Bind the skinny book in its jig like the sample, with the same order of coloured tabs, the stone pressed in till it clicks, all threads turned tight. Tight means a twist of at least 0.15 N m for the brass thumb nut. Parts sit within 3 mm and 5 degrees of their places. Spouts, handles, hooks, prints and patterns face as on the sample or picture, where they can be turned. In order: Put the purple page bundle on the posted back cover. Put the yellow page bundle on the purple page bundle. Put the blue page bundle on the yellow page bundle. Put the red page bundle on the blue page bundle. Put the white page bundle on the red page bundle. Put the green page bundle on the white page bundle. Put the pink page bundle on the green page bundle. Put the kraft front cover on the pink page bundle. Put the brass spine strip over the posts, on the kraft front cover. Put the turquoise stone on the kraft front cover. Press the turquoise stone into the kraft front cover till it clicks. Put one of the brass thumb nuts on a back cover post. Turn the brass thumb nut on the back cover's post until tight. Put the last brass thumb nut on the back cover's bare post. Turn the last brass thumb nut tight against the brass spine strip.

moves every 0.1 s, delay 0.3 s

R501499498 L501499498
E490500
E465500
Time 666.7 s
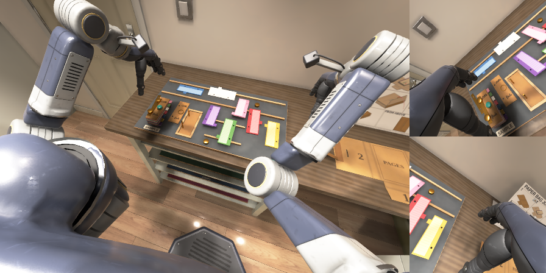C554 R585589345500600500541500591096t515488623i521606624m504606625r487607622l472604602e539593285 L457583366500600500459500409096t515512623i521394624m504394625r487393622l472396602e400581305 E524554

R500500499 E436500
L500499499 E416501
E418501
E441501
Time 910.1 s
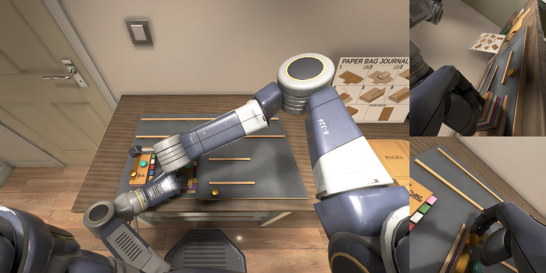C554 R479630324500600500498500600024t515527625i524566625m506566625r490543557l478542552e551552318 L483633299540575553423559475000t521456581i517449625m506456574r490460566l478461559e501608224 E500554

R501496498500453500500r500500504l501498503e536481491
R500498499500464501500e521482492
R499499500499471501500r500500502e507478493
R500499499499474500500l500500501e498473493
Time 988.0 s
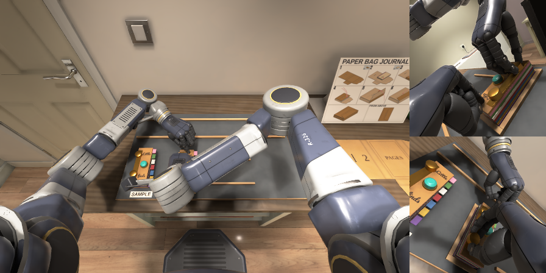C554 R480631304499600500499500600016t515531624i524563625m506561625r490543556l478542551e547569317 L484633330536586464429550549000t521456581i517449625m506456574r490460566l478461559e417601297 E500554

Rt500504499i499498499m500498499
Rt499500500i500501500m500501500
Rt500499500i500502500m500502500
Rt500497500i500503500m500503500
Rt500497500i500503500m500503500
hold
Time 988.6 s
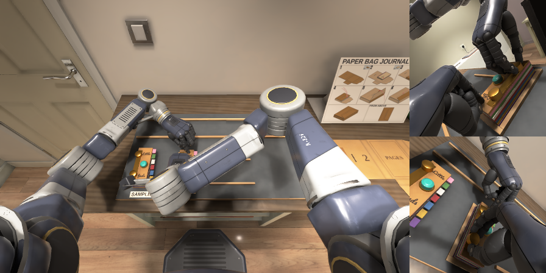C554 R479631304500600501500499600018t515530624i524563625m506562625r490543556l478542551e545569317 L484633330536586464429550549000t521456581i517450625m506456574r490460566l478461559e417601296 E500554

Rm500503500r500499502l500500502
R501499499i500501500r500498506l500499503
R501498499500486500500r500499504l501497504
R501496500499465500500l501498505
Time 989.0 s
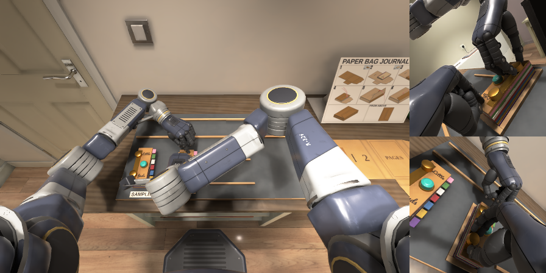C554 R479631304500600501500499600024t515527624i524567625m506565625r490543556l478542551e545569317 L484633330536586464429550549000t521456581i517450625m506456574r490460566l478461559e417601296 E500554

R502495500500451500500r500498504l500500503e553475502
R502494499500447500500l500500503e557469498
R502495499500448500500e552471492
R501498499499450500500r500500502e541469490
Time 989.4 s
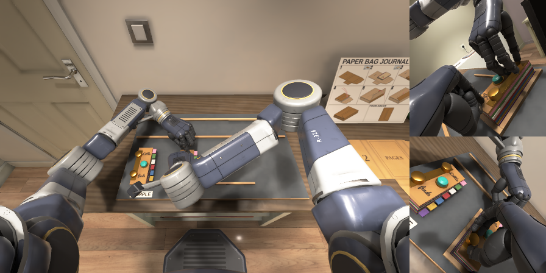C554 R479629304500600500458500591026t515527624i524567625m506567625r490541561l479539557e558563318 L484633330536586464429550549000t521456581i517449625m506456574r490460566l478461559e417601296 E500554

R501499499499456501500l500500501e524466490
R500498500500468502500r500501501
R500499500500476501500r500501501e496466495
R500500499499479500500e486463495
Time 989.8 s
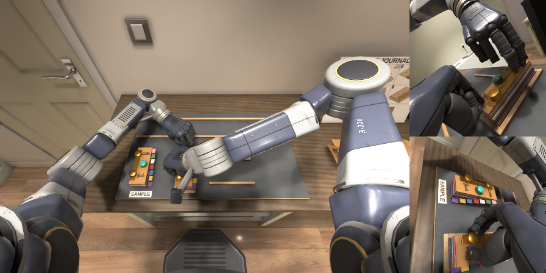C554 R480628304502600500411501546026t515526624i524567625m506567625r490539565l478539559e572552316 L484632330536586464429550549000t521456581i517450625m506456574r490460566l478461559e416601297 E500554

R499499501500480501500
R499499501501480501500e508512501
R501500500500477500500
R502500499500474500500
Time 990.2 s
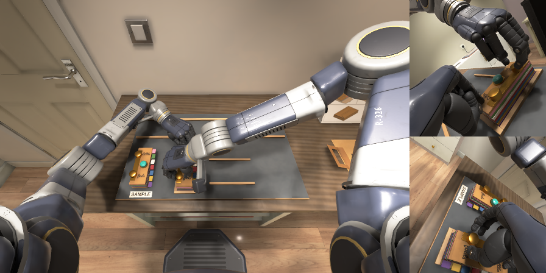C554 R480628304500600500400500507026t515526624i524567625m506567625r490540566l478539559e571536313 L484633330536586464429550549000t521456581i517450625m506456574r490460566l478461559e417601297 E500554

R501499498500472500500
R500499498500468500500
R500500499500458500500e484534505
R500500499500450500500 Le502500501
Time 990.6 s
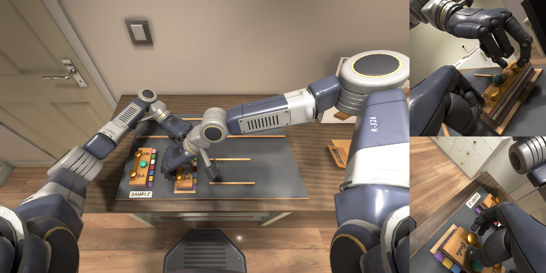C554 R479628305500600501403500476026t515526624i524567625m506567625r490540566l478539559e576549314 L484633330536586464429550549000t521456581i517450625m506456574r490460566l478461559e416601296 E500554

R500501499500447500500e457516508
R500501499501446500500e450507507
R500502499501446500500
R501504499501447499500e446499500
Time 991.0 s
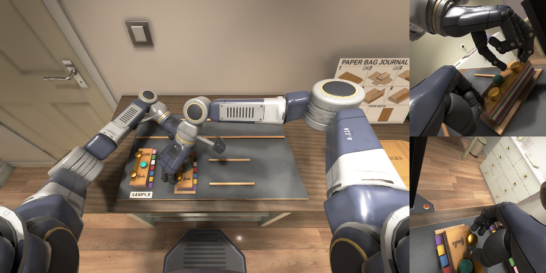C554 R479629304500600500445500416026t515526624i524567625m506567625r490540566l478539559e565565317 L484633330536586464429550549000t521456581i517450625m506456574r490460566l478461559e417601296 E500554

R502504500501447499500e448495496
R501503500501455499500e458494494
R501502499501475499500
hold
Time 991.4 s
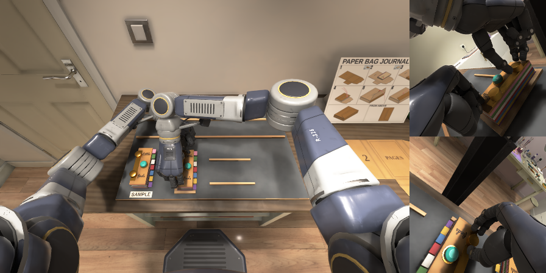C554 R480630304499600500521500402026t515526624i524567625m506567625r490540566l478539559e543565317 L484634330536586464429550549000t521456581i517449625m506456574r490460566l478461559e417601296 E500554

hold
hold
hold
Rt500505500i500496500m500495500
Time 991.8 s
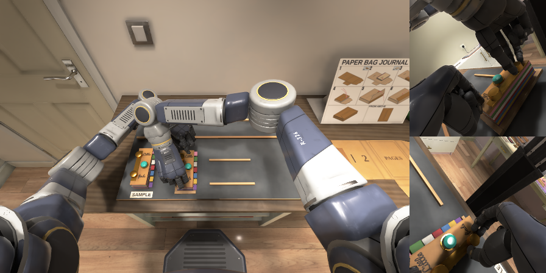C554 R480631304500600500542500409026t515526624i524567625m506567625r490540566l478539559e537565316 L484634330536586464429550549000t521456581i517449625m506456574r490460566l478461559e417601296 E500554

hold
Rt500505500i500496500m500495500 Li500497500
Rt500501500i500501500m501500500
Rt501505499i499499500m500498499r500500499
Rt501509497i499497499m500496498r500500497l501500498
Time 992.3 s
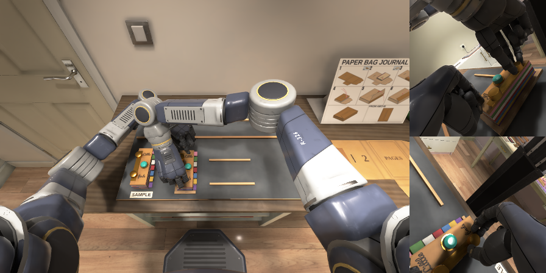C554 R480631304500600501542501409021t515529625i524564625m506564625r490540566l478539559e537565316 L484634330536586464429550549000t521456581i517449625m506456574r490460566l478461559e417601296 E500554

R501500499500508501500t501512497i499495499m500495498 Li499498500
R501500499500528501500m500495498r500500497l501501497e526505504
R501500499499546500500t501511497i500497499m500494498r500500497e542505505
R501500499499552500500r500500497l501500498
R501500500500553501500r500500497l500500498e552502500
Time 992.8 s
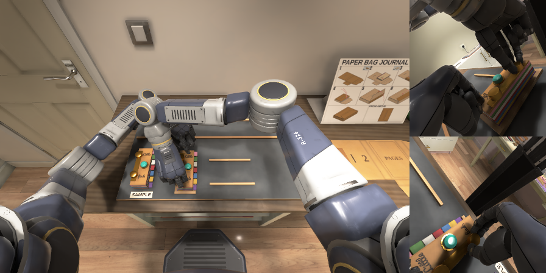C554 R480631304500600501538501407017t515531624i523562625m506563625r490540564l479539558e539565316 L484634330536586464429550549000t521456581i517449625m506456574r490460566l478461559e417601296 E500554

R501500500500553501500r500500497l500500498
R501499499500553500500e550494493
R501500500500553500500i499496499m499493497r500501497l500501498e543484492
R501500500500549501500
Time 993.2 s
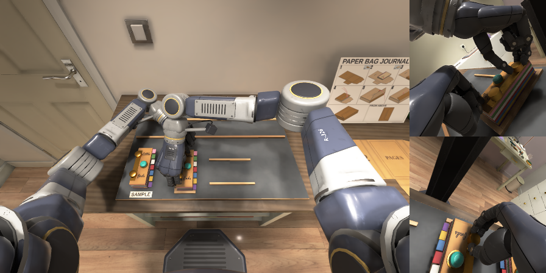C554 R479631304500600500467500406016t515531624i524562625m507563625r490540560l479540555e558566317 L484633330536586464429550549000t521456581i517450625m506456574r490460566l478461559e417601296 E500554

R501500500500538501500e513464496
R501500500501529500500r499501499l500501498
R500500500501526499500
R500500500501524500500
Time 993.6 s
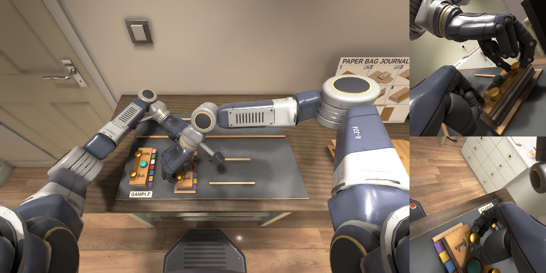C554 R479630304500600500410500456016t515532624i523562625m506563625r490541557l479541552e576560315 L484633330536586464429550549000t521456581i517450625m506456574r490460566l478461559e416601296 E500554

R501500500500521500500t500509498m500493498r500502499e480462495
R501500499499519500500e489482497
R501500499499519500500
R501500499500519500500
